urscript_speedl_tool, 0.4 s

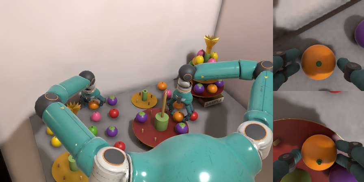R 245 870 958, 0 100 0, 86 0 -52, 48, tips 0 -33 146, 12 32 147, -12 32 147. L -166 932 1088, 5 92 38, 99 0 -11, 55, tips 0 37 145, 12 -36 147, -12 -36 147. Base. Camera 967, 3 61 79, 100 -6 0

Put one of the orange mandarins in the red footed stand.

speedl(in_tool([0.001, 0.000, 0.007, 0.00, 0.00, 0.00]), a=5) # right
rq_move(137) # right
set_thumb([0.000, -0.019, 0.001]) # right
set_index([0.000, 0.017, 0.001]) # right
set_middle([0.000, 0.016, 0.001]) # right
speedl(in_tool([-0.005, 0.000, 0.008, 0.00, 0.00, 0.00]), a=5) # left
rq_move(191) # left
set_thumb([0.000, -0.035, -0.006]) # left
set_index([0.000, 0.028, -0.005]) # left
set_middle([0.000, 0.028, -0.005]) # left
set_base([0.000, 0.000, 0.000])
